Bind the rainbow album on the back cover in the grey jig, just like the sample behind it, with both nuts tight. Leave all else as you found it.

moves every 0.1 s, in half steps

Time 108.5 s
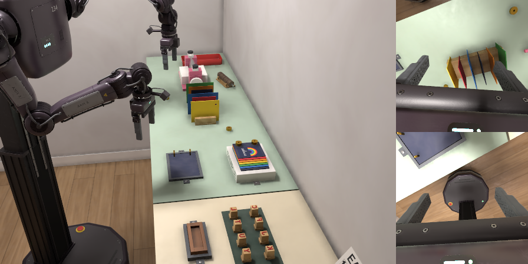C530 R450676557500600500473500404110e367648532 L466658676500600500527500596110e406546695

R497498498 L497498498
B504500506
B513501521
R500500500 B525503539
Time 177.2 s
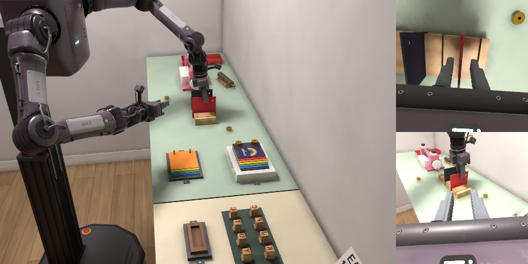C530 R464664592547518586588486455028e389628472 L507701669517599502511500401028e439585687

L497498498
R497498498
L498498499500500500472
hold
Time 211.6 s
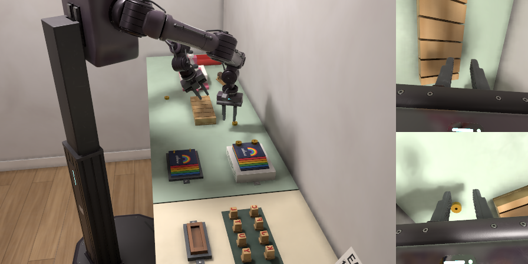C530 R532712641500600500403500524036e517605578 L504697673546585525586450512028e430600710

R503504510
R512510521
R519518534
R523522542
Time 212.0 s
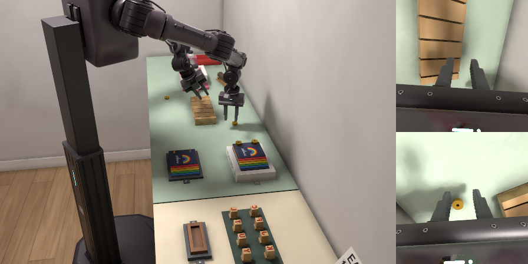C530 R535714645500600500403500524036e515607585 L504697673546585525586450512028e430600710

R523524542
R519524537
R510524523
R502524507
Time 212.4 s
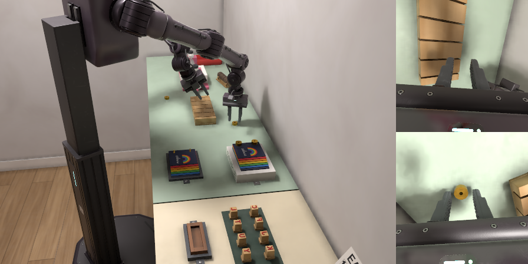C530 R540720653500600500403500524036e507610600 L504697673546585525586450512028e430600710

R498522499
R497514498
R496506495
hold
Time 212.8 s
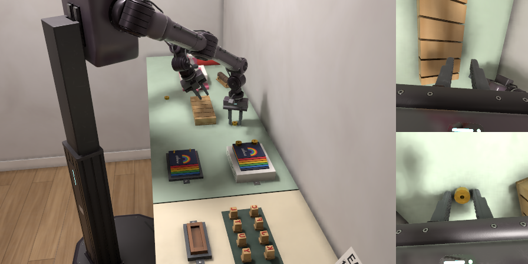C530 R541725654500600500403500524036e502613605 L504697673547585525586450512028e430600710

hold
hold
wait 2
R495494496500500500464
hold
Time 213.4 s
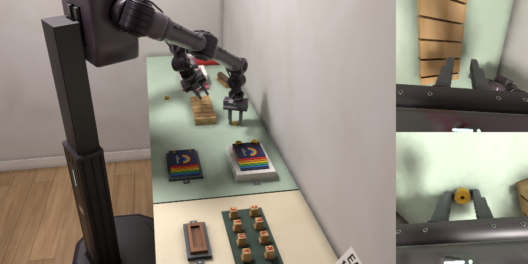C530 R541725654500600500403500524036e502613605 L504697673547585525586450512028e430600710

hold
R494496495
hold
hold
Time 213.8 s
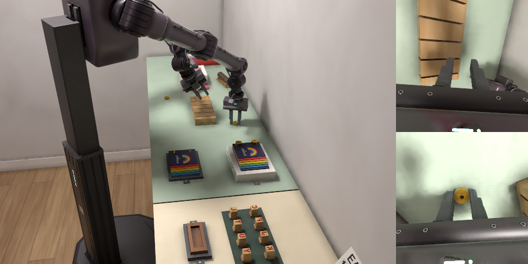C530 R541725654500600500403500524025e502613605 L504697673547585525586450512028e430600710

R494490495
R494480495
R493462492
R491442488500496500500
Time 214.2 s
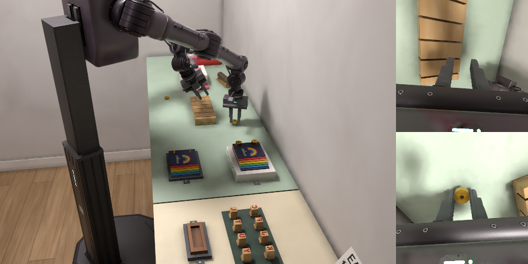C530 R540721653500600500403500524025e507610600 L504697673547585525586450512028e430600710

R479438474500488500500
R462450451500476500500
R443468429500464500500
R431484415499454502500
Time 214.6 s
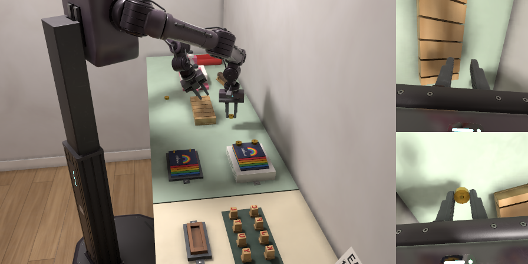C530 R533710644501600500400501507025e518604581 L504697673547585525586450512028e430600710

R424492408500450503500
R423494407500448503500
R425494406499450502500
R428494406500450500500
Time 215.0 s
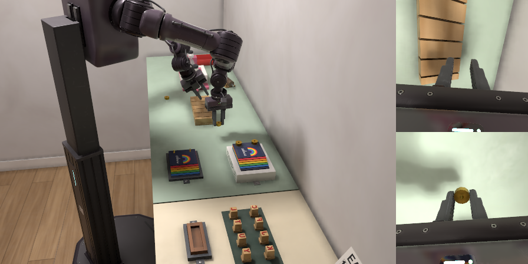C530 R518709623500600500405500469025e520600560 L504697673547585525586450512028e430600710

R431494403500450500500
R432494401499450502500
R433494402499450502500
R435494403500450500500e481472428
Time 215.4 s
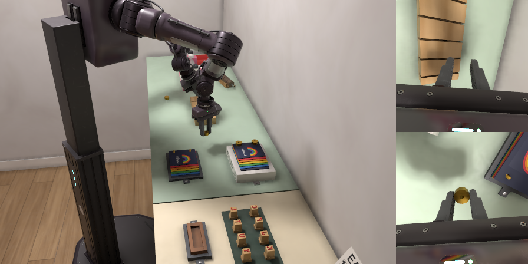C530 R503708601500600500424500435025e517595542 L504697673547585525586450512028e430600710

R441498413500454500500e478478436
R452508431500464500500
R467516455500476500500
R484518478500488500500
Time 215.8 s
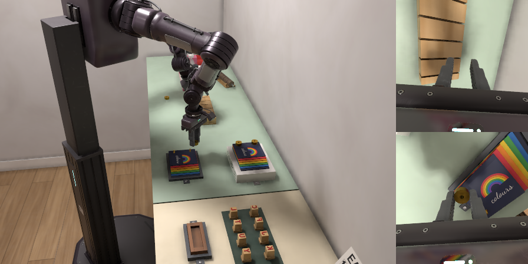C530 R493709586500600500444501417025e513592530 L504697673547585525586450512028e430600710

R493514492
hold
hold
hold
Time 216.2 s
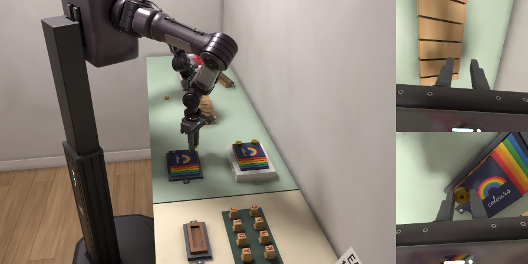C530 R492711585500600500446500416025e513593530 L505697673546585525586450512028e430600710

hold
R491500506
R483502512
R478504516
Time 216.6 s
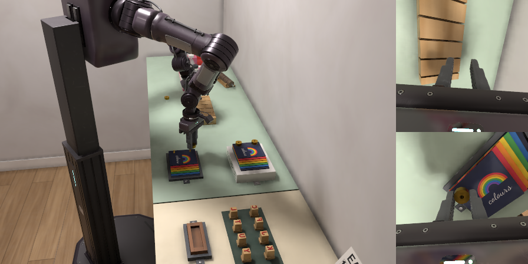C530 R490712586500600500445500416025e513594531 L504697673546585525586450512028e430600710

R478506516
R484508511
R492508504
hold
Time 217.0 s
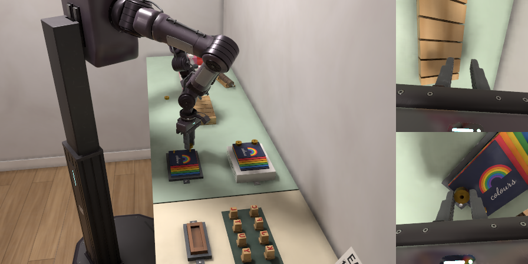C530 R488714588500600500445500416025e514596535 L504697673546585525586450512028e430600710

hold
hold
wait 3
R497500500
hold
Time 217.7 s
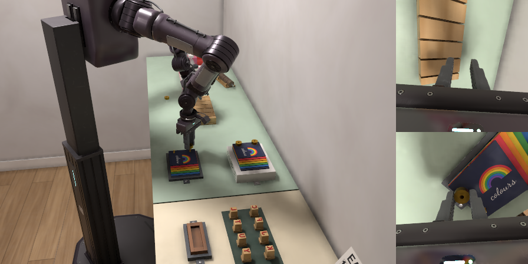C530 R488714588500600500445500416025e514596535 L504697673546585525586450512028e430600710

R497500500
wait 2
R496500502
R494502501
R496504499
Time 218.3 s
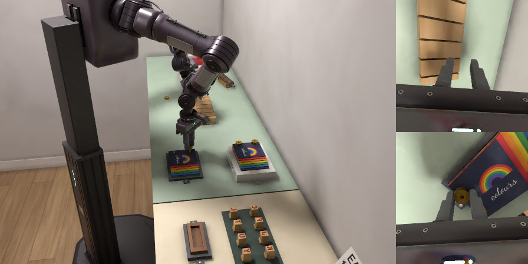C530 R488714589500600500445500416025e514597535 L504697673546585525586450512028e430600710

R498504499500502500500
R497506500500514500500
R497506500500528500500
R497506500500536500500
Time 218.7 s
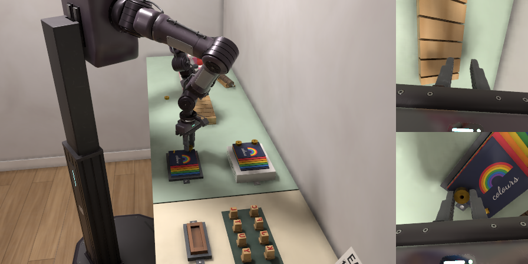C530 R488716588500600500437500423025e514598535 L505697673546585525586450512028e430600710

R499506502500534500500
R497504500498520499500
hold
R497500500500502500500
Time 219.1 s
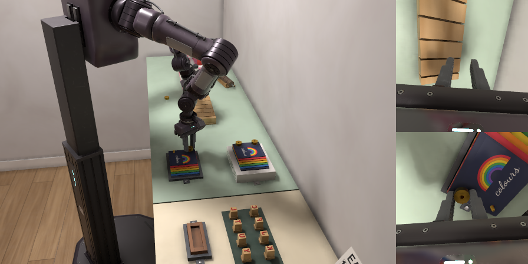C530 R488717588500600500425500434025e514599535 L504697673546585525586450512028e430600710

hold
hold
R499500502500548500500
R499500502500598500500
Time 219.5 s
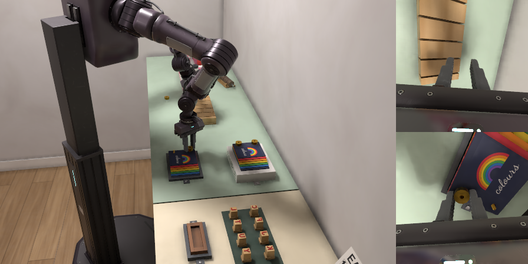C530 R488717589500600500416500446025e513599535 L504697673546585525586450512028e430600710

R499500502500614500500e493508492
R500500500500616500500
R500500500500616500500
R498500499500616500500
